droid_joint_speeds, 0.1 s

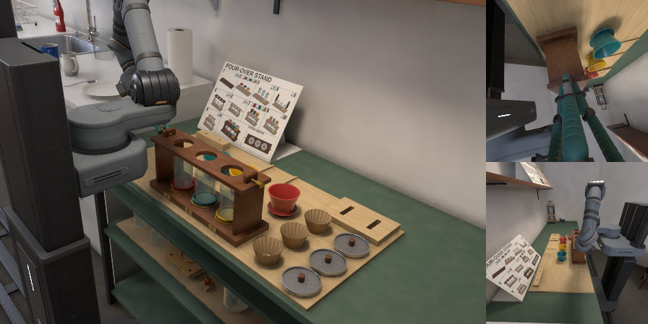R joints 5 -78 36 111 -39 91 -66, 317 121 972, 0 -69 -72, 86 36 -35, 18. Torso joints 769. Base. Camera -359 -934 1500, 62 63 -46, 73 -68 5

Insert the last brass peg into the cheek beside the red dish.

[0.00, 0.00, 0.00, 0.00, 0.00, 0.00, 0.00, 0.76, 0.000, 0.000, 0.000, 0.00]
